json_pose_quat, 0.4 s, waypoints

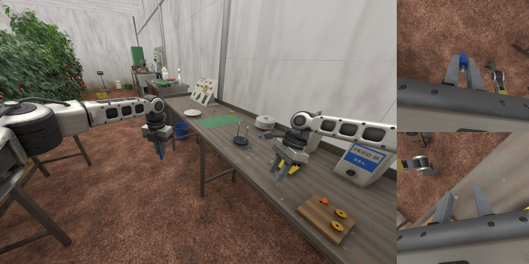R 505 -259 87, -14 23 -96, 99 3 -13, 38. L 575 195 113, 0 0 -100, -26 -97 0, 15. Base. Camera 131 6 459, 88 5 -48, 6 -100 0
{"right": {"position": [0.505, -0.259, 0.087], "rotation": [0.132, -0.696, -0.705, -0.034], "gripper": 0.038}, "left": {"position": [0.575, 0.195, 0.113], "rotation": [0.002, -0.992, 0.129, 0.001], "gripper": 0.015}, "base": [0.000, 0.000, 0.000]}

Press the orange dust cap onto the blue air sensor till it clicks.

{"right": {"position": [0.482, -0.326, 0.083], "rotation": [0.188, -0.518, -0.833, -0.049]}, "left": {"gripper": 0.000}}
